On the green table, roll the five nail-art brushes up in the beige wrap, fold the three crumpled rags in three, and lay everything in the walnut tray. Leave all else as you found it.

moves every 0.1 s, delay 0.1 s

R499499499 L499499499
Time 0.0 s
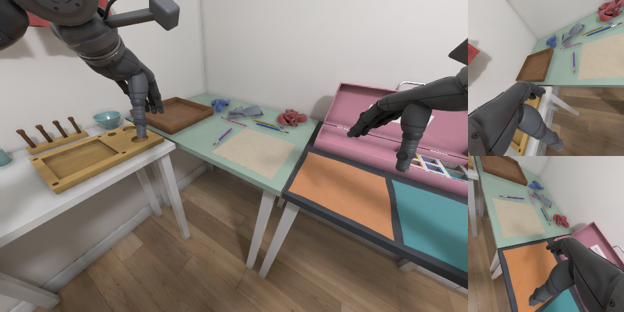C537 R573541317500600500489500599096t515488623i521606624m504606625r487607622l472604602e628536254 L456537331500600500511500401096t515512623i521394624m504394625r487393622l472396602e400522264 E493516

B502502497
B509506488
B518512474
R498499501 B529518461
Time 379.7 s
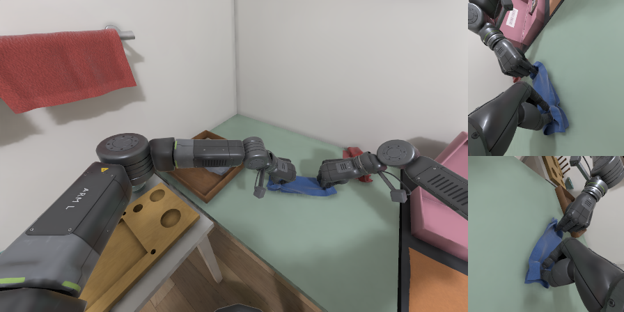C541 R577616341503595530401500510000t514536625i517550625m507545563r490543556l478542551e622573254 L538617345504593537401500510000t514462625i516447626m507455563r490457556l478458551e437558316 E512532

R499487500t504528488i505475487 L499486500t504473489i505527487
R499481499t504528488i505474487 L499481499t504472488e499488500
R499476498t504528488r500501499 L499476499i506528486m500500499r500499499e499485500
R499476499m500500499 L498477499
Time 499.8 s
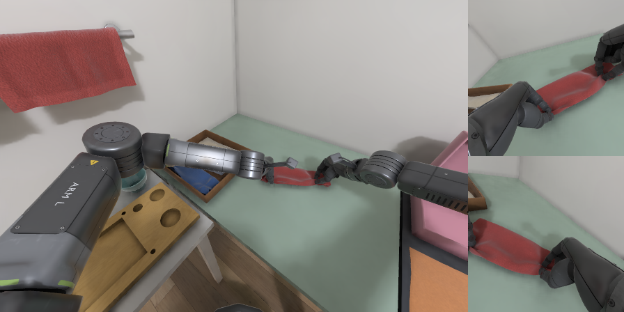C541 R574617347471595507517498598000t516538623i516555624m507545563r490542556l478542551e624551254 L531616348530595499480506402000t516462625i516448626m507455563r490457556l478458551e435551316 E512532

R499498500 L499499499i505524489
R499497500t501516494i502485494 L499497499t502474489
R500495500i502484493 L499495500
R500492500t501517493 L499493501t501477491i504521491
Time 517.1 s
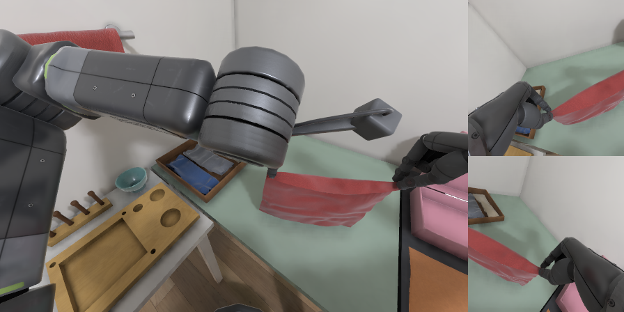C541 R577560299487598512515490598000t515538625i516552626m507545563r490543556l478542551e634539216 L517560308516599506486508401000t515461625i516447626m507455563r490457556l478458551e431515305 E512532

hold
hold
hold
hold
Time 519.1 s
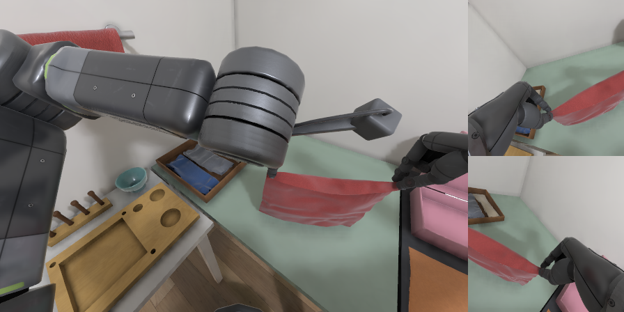C541 R577560299487598512515490598000t515538625i516552626m507545563r490543556l478542551e634539216 L517560308516599506486509401000t515461625i516447626m507455563r490457556l478458551e431515305 E512532

R500504511502500500500 L501505511502500500500
R501507516 L501506516e499504502
R501509519502500499500 L502509519502500500500
R502510522 L502510522
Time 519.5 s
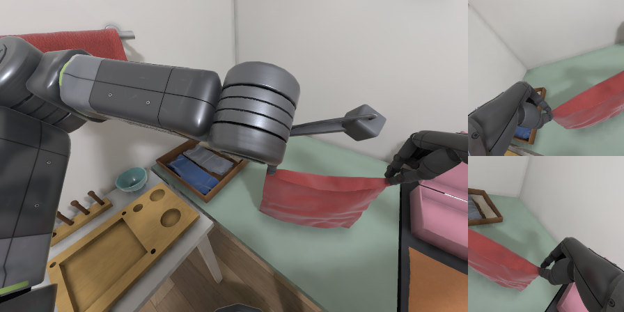C541 R578562305487598514515488598000t515538625i516552626m507545563r490543556l478542551e634539218 L518563313515598508486510402000t515461625i516447626m507455563r490457556l478458551e431516306 E512532

R502512523 L502512523502500499500
R503513525502500500500 L502513525
R503516526e498497512 L502516526502500499500
R503518526502500500500e498497512 L503518526
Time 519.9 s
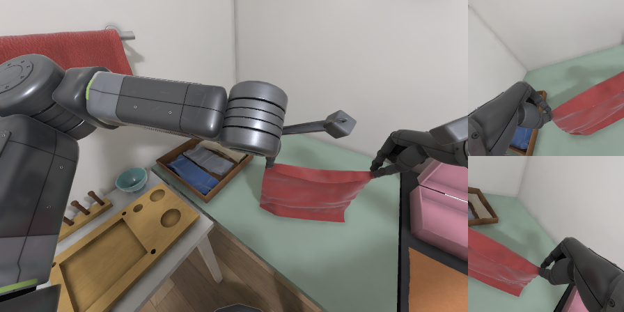C541 R579569316487598516515486598000t515538625i516552626m507545563r490543556l478542551e633538224 L520569324516598510486513402000t515461625i516447626m507455563r490457556l478458551e430522309 E512532

R503520526502500499500e497499516 L503521527502500500500
R503523527502500499500 L503523527502500500500
R503524527502500500500 L503525527502500499500
R503526527502500500500 L503526527502500499500e503517506
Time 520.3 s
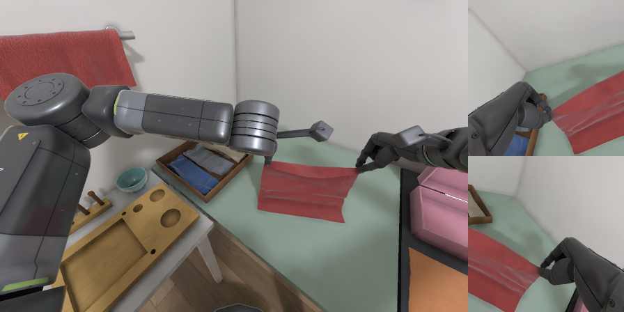C541 R581578327488598517515484598000t515538625i516552626m507545563r490543556l478542551e632538231 L522578335516598512486515402000t515461625i516447626m507455563r490457556l478458551e431529311 E512532

R503526527 L503527527e503517506
R503526527502500499500 L503526526502500500500e505515505
R503526526 L503526526
R503524525503500500500 L503524525502500499500
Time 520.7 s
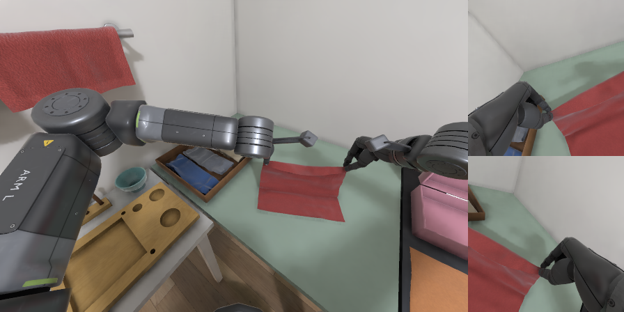C541 R582587336488597519514483597000t515538625i516552626m507545563r490543556l478542551e630540237 L523587345516598514486516402000t515461625i516447626m507455563r490457556l478458551e432534313 E512532

R503524522 L502525523502500499500
R502521521502500500500 L502522521
R502517518502500499500 L502518518502500499500
R501514515502500499500 L501513515502500499500
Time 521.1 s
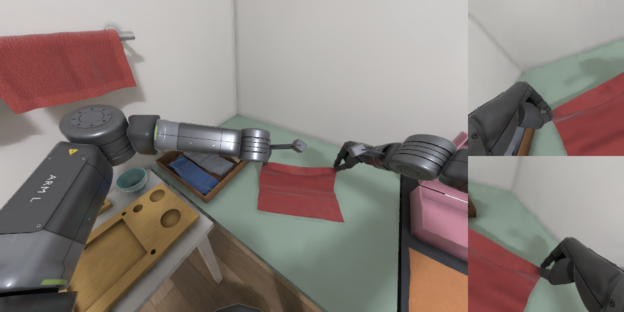C541 R584598346488597521514481597000t515538625i516552626m507545563r490543556l478542551e628544245 L524598355517597516486518403000t515461625i516447626m507455563r490457556l478458551e434542315 E512532

R501509510502501499500 L500509510502500500500
R500505506502501500500 L500505507502500500500
R500501503502500500500
hold
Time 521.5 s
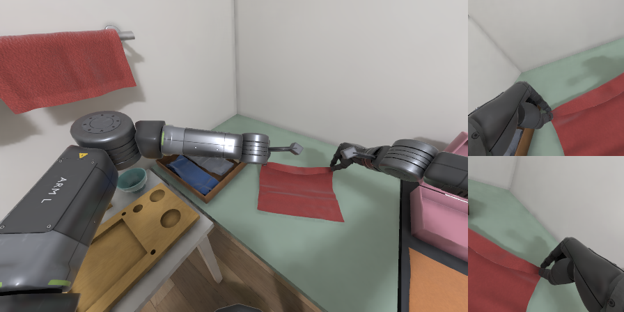C541 R584601350488596524515478596000t515538625i516552626m507545563r490543556l478542551e627546248 L525601359517597518485521403000t515461625i516447626m507455563r490457556l478458551e435545315 E512532

hold
hold
R499501500 L499501501e501498500
R499504502e498498504 L499504503
R500507502 L500507504501500500500
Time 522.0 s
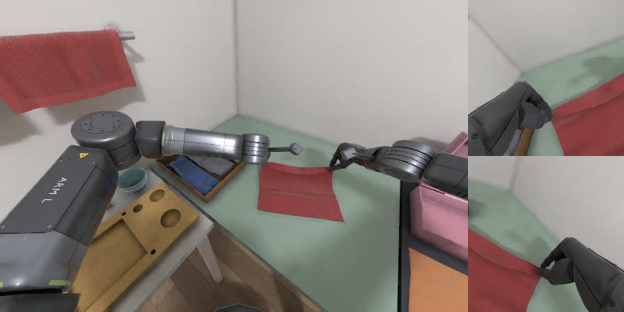C541 R584602350488596524514478596000t515538625i516552626m507545563r490543556l478542551e627546248 L525602359517597518485521403000t515461625i516447626m507455563r490457556l478458551e436544315 E512532

R500507501501500499500 L499509503
R499508497 L499509499501500499500
R498508493501500500500 L499507495
R497506489 L498506490
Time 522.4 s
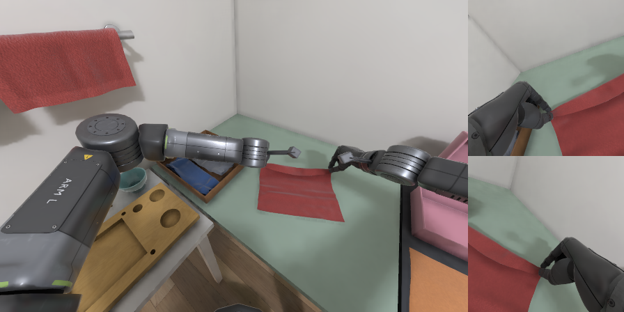C541 R584605350489596524514477596000t515538625i516552626m507545563r490543556l478542551e626547248 L525605360517597519486522403000t515461625i516447626m507455563r490457556l478458551e436546315 E512532

R497504486501500500500 L497505488501500500500
R497503484 L496504485
R496503482501500500500 L496503484501499500500
R496502481 L496502483e499499500
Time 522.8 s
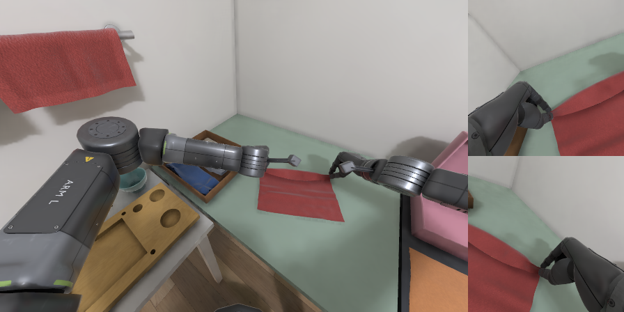C541 R583608344489596526514476596000t515538625i516552626m507545563r490543556l478542551e629549244 L524608354517596520486523404000t515461625i516447626m507455563r490457556l478458551e435548315 E512532

R497503481 L497503482501500500500e500499500
R497503482501500500500 L497503484
R496503484 L497504485
R497504488 L497504488
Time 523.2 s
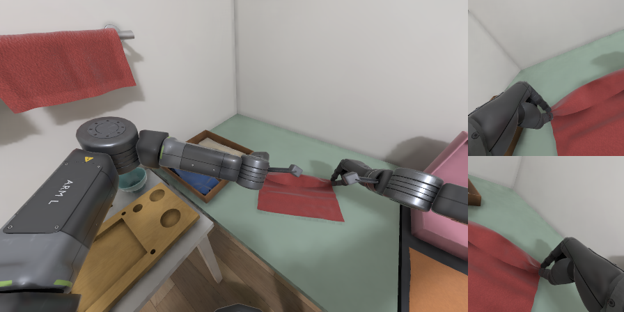C541 R583609338489596527514475596000t515538625i516552626m507545563r490543556l478542551e630551240 L523609349517596521486524404000t515461625i516447626m507455563r490457556l478458551e434548315 E512532

R498504492 L498504491501500500500
R499505496 L498504496
R499504499501500499500 L499505499
R499504502 L499504502
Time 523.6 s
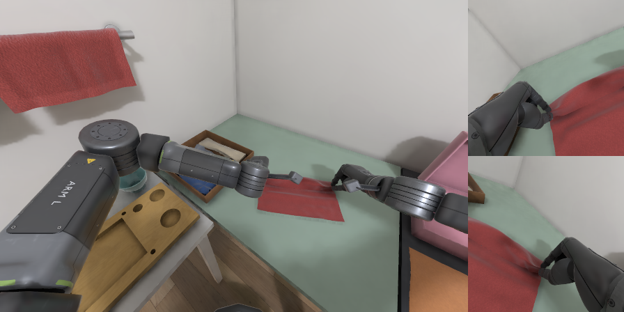C541 R582611335489596527514475596000t515538625i516552626m507545563r490543556l478542551e631552238 L523611346517596522486525404000t515461625i516447626m507455563r490457556l478458551e434549316 E512532

R499503503 L500504503501500499500
R500503504501500500500 L500503504
R500501503 L500502503
R499500502
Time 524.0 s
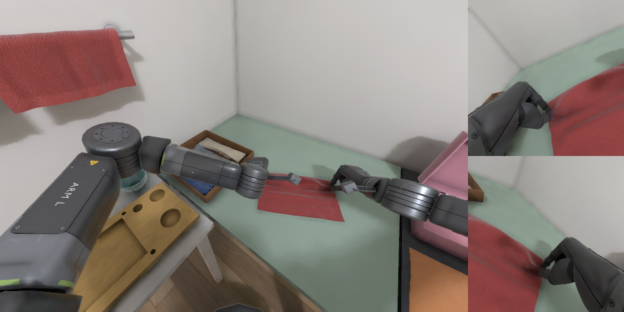C541 R583613337489595528514473595000t515538625i516552626m507545563r490543556l478542551e631553239 L523613348518596523486525404000t515461625i516447626m507455563r490457556l478458551e435551316 E512532

L499499500
hold
hold
R499498498 L499498497
R499497497 L498497494
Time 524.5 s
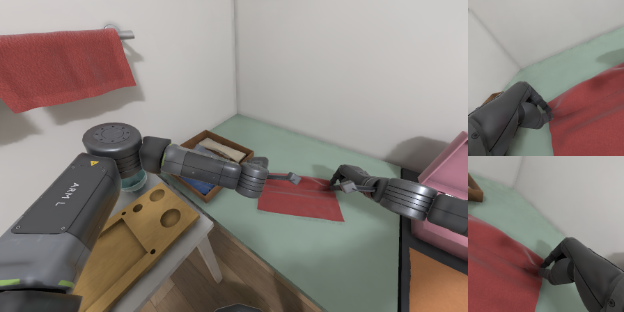C541 R582613337489595528514473595000t515538625i516552626m507545563r490543556l478542551e631553239 L523613348518596523486525404000t515461625i516447626m507455563r490457556l478458551e435551316 E512532

R499497497 L498497493
R499498497 L498498493
hold
hold
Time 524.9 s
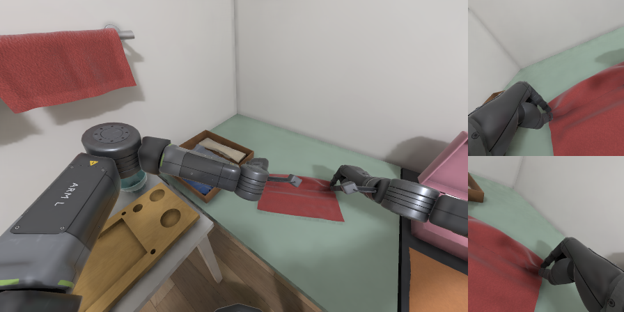C541 R582613336489595529514473595000t515538625i516552626m507545563r490543556l478542551e631553238 L523613346518596523486525404000t515461625i516447626m507455563r490457556l478458551e434551316 E512532

hold
R499498498 L499499498
Rt502516493i503485493m500500503r500499502l500499501 Lt502484493i503516493m500501502r500501502l500501501
R499498497t500501498i500501499m500499506r500497504l501498505 L498499497t501499498i500499498m500500506r500503504l501501503e502496500
R499498497t500490499i499512499m500499511r500498508l500499506 L498498497t500510499i499488499m500501510r500502508l501502507e502496500
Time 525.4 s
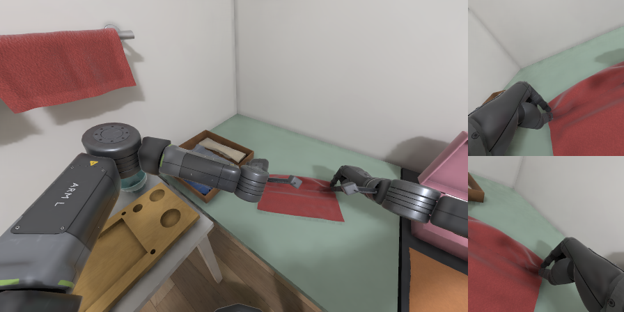C541 R582613336489595529514473595000t516538625i517553626m507545564r490542557l478541551e631553238 L523613345518596523486525404000t515461625i516447626m507456564r490458557l478459551e434551316 E512532

R498498497t499488500i497514500m500499508r500499507l501498507 Lt500512500i498486499m499501509r500501505l500501505
R498498497t499488501i498513500m500500505 L499498498t500512501l500501502
Rt500495500i499506500r500500502 L499499498t500505501i499495501r500500502l500500502
R499498497t500499500i500501500r500500501l500500501 L499498497t500501500
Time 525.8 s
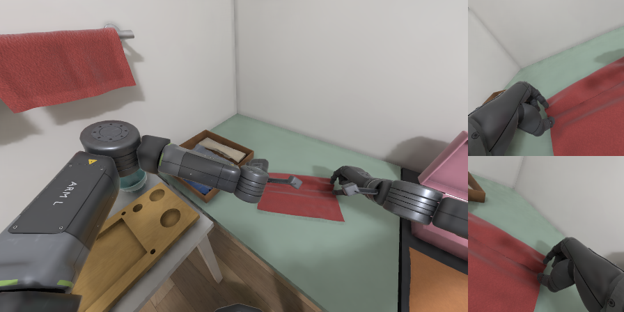C541 R582612335489595529514473595013t515527624i515566625m507543574r490540565l479539559e631553237 L523612344518596523486525404013t515473624i515434625m506457574r490459563l478460557e434550316 E512532

L499498497r500500502
R499498497 L499498497i500501500r500500502l500500501
L498499498
R499498499
